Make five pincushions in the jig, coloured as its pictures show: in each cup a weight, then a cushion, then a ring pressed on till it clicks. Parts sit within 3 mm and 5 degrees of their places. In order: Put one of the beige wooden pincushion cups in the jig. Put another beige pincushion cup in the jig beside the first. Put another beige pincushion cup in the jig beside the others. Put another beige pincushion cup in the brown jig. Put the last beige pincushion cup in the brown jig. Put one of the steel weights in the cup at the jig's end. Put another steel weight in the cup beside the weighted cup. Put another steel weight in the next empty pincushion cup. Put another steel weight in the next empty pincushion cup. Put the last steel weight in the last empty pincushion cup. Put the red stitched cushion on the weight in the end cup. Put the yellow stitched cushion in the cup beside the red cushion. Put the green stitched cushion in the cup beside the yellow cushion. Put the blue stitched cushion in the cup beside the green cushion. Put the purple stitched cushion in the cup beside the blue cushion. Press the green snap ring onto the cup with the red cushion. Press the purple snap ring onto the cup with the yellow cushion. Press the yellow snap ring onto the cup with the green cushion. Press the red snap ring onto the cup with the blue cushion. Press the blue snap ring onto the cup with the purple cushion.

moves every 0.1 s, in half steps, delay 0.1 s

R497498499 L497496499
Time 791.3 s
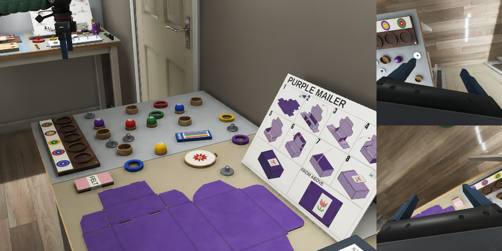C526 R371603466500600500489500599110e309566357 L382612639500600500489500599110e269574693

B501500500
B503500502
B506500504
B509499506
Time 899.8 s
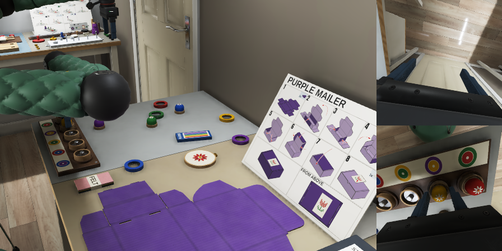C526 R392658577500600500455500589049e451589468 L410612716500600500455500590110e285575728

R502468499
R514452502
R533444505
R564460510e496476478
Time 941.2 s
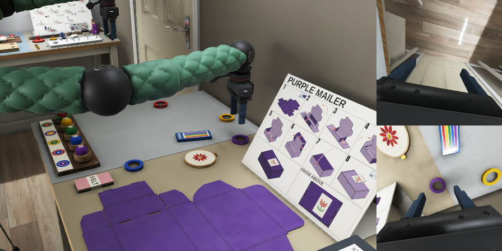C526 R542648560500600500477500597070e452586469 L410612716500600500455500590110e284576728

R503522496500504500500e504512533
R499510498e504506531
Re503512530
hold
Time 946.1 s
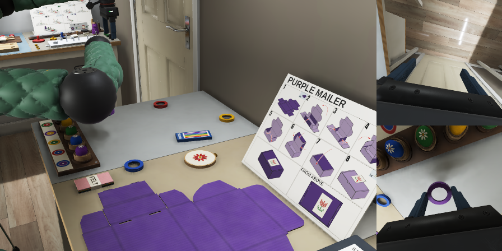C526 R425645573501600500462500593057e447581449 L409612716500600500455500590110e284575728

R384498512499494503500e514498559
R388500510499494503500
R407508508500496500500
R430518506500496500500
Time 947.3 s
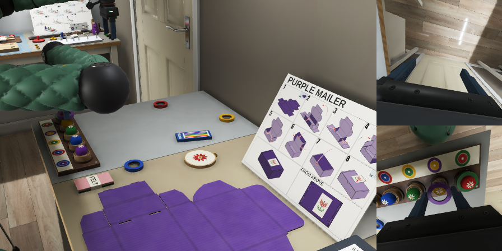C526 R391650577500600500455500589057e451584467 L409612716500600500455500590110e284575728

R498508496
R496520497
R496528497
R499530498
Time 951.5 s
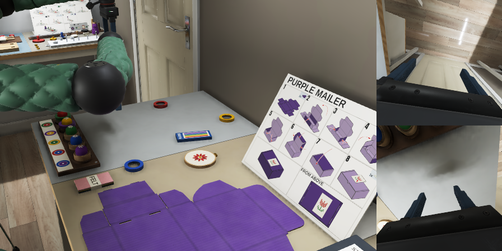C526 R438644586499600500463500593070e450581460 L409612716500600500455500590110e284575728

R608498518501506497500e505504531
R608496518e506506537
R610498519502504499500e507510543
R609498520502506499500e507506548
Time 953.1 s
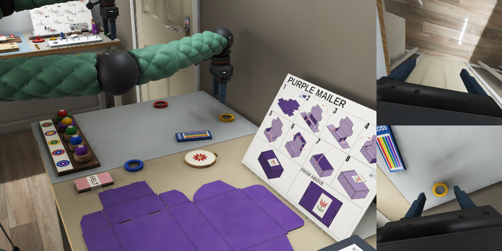C526 R530646603499600500476500597070e452585503 L409612716500600500455500590110e284575728

R516536501499506498500
R504522500
R499510498501502497500
hold
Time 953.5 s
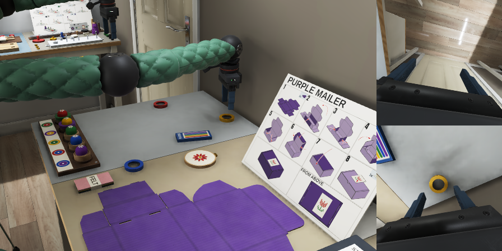C526 R536653604499600500479500598070e451589509 L410612716500600500455500590110e284575728

R498500496
hold
hold
hold
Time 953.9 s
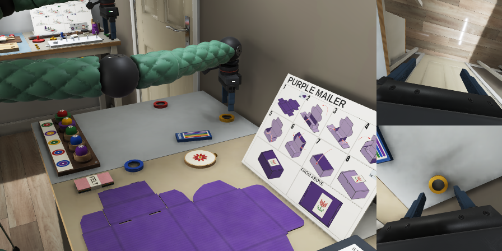C526 R536654604500600500480500598070e451590509 L409612716500600500455500590110e284575728

R495510494
R492526493
R495540494
R498540496
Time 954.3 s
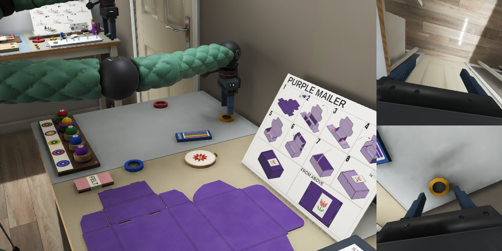C526 R535658604500600500480500598070e451591508 L409612716500600500455500590110e284575728

R498538496
R496528497
R496514497
R496504497
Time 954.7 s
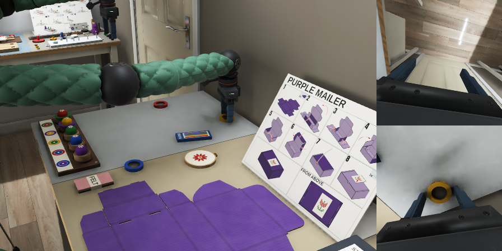C526 R535666604500600500480500598070e451596508 L410612716500600500455500590110e284575728

R498500496
hold
hold
R499496498500500500460
R499496498500500500460
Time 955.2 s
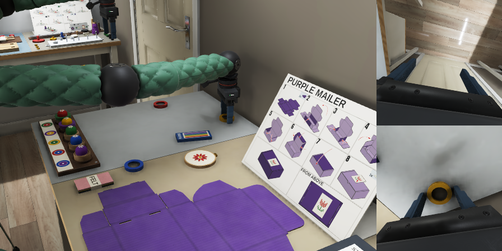C526 R535667604500600500480500598070e451596508 L409612716500600500455500590110e284575728

R496496497500500500460
R496496497500500500460
R498494496500500500490
R499482498500500500490
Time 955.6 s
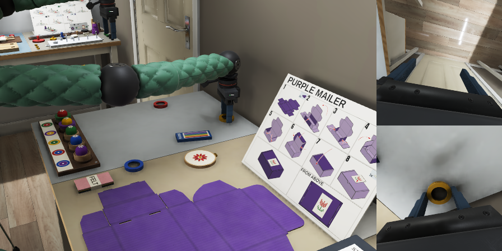C526 R535666604500600500480500598057e450596508 L409612716500600500455500590110e284575728

R496464497500500500490
R491440495e498476519
R482426491500496500500
R462420485
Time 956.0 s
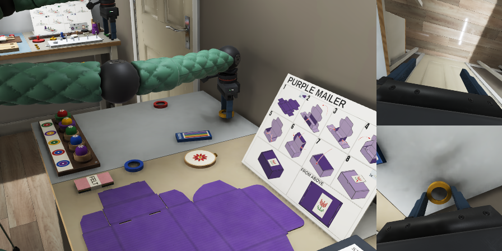C526 R535660603500600500480500598057e451592507 L410612716500600500455500590110e284575728

R437426479500496500500
R417448468501496502500
R403472466501494502500
R395490465501494502500
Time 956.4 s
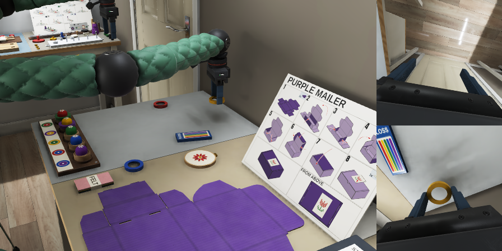C526 R523646600501600500477500597057e452584493 L409612716500600500455500590110e284575728

R394496466
R393498464499496503500
R395498463499494503500
R395498465501494502500e496502453
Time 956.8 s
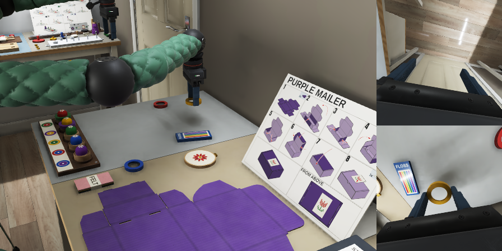C526 R501645593501600500473500596057e452583475 L409612716500600500455500589110e284575728

R393500464501496502500e494498454
R393498464501496502500
R395500463499496503500
R395498463499494503500
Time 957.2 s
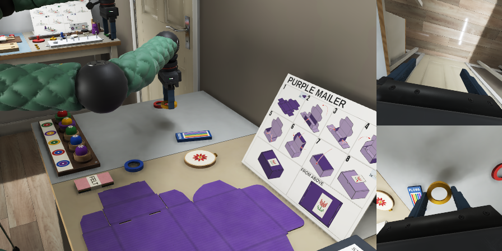C526 R482645586501600500470500595057e450582462 L409612716500600500455500590110e284575728

R393500464500494500500
R395500465500496500500
R395498465501496502500e494504472
R395498465499496503500e494500474
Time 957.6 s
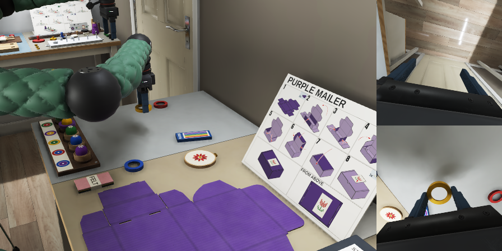C526 R458645578501600500466500594057e448582452 L409612716500600500455500590110e284575728

R393498464499494503500e494498478
R393500464
R397498464500496500500
R397498464500494500500
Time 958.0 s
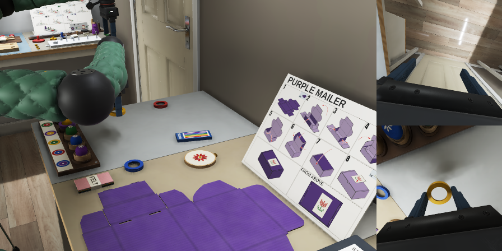C526 R435645571500600500463500593057e446581446 L409612716500600500455500590110e284575728

R395500463e498506492
R393500464501496502500e498500496
R398502466501494502500
R418512472
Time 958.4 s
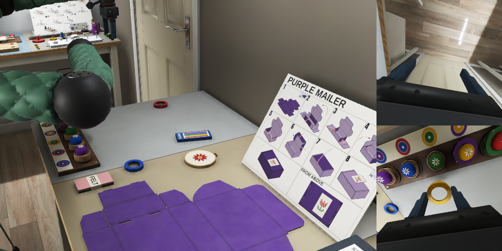C526 R414645564501600501460500592057e445581442 L410612716500600500455500590110e284575728

R442516479498496501500
R465520486498496501500
R484516494500494500500
R495510498
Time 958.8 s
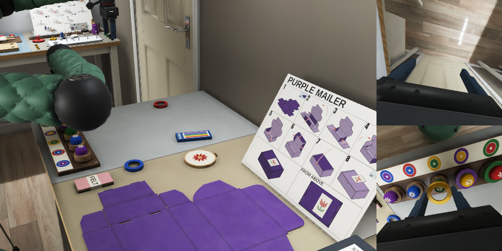C526 R401648560500600500457500590057e446583443 L409612716500600500455500590110e285575728

hold
hold
R499498498
hold
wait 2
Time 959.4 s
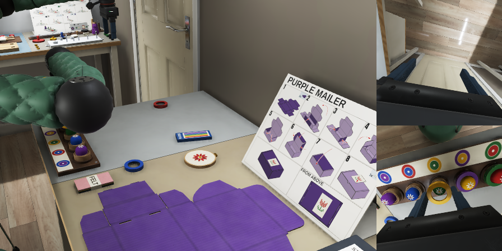C526 R400650560500600500455500589057e446584443 L409612716500600500455500590110e285575728

R499508498
R499520498
R499528498
R499530498
R498526496e502514504
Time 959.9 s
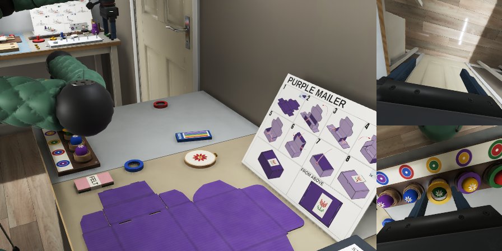C526 R400654560500600500455500589057e446587444 L409612716500600500455500590110e285575728

R498522496e503508505
R499518498e501510506
R499518498
R499520498
